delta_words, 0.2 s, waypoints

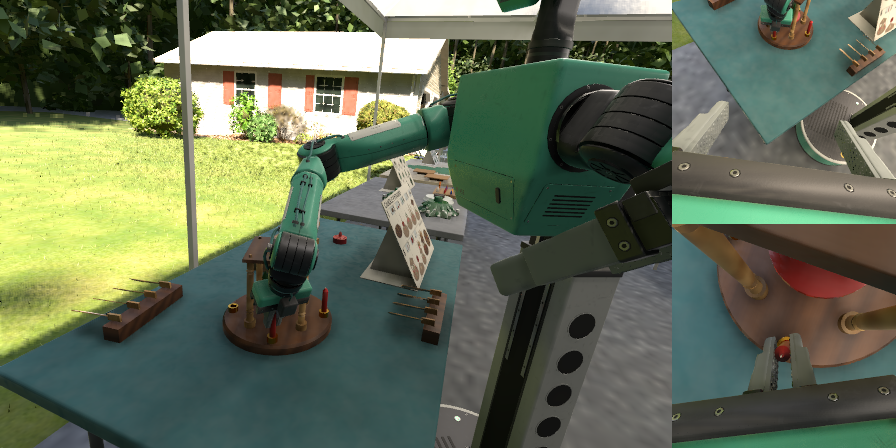R -103 442 677, -22 91 35, 85 0 53, 13. L 170 86 223, -32 66 68, 91 1 42, 110. Base. Camera 515, 2 30 95, 100 -8 0

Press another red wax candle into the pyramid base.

R left 1 up 2 tipaway 0 close 13 L right 1 B500500500
